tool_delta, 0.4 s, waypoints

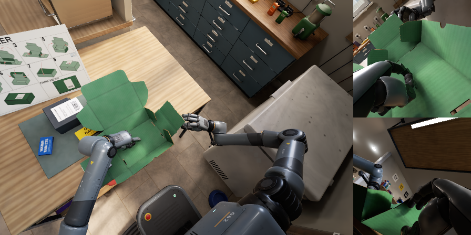R 193 792 322, -94 35 2, -35 -94 1, 40, tips 17 24 123, 26 76 124, 6 86 125, -16 84 121. L -81 839 217, 6 100 5, -79 8 -61, 0, tips 35 -77 94, 30 -110 120, 6 -40 64, -13 -38 59. Base. Camera 1645, 18 89 41, 98 -20 0

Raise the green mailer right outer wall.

R540566537534517490517t500487501i501510500m500498500r500500500 L501504508496500500500t500499501i499513503m500500500r500500500 B500500500
